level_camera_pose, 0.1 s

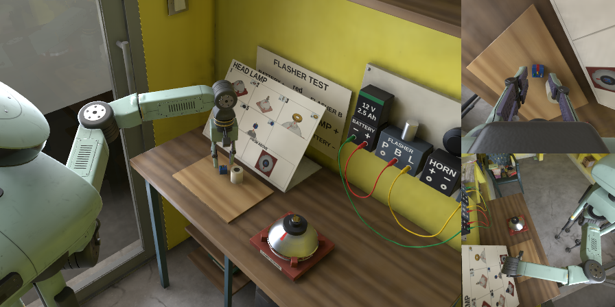R -10 898 1071, 0 100 0, 99 0 11, 39. Base. Camera 965, 1 63 78, 100 -1 0
R497725518500600500599500511039 B500500500

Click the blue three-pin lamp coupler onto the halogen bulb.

hold
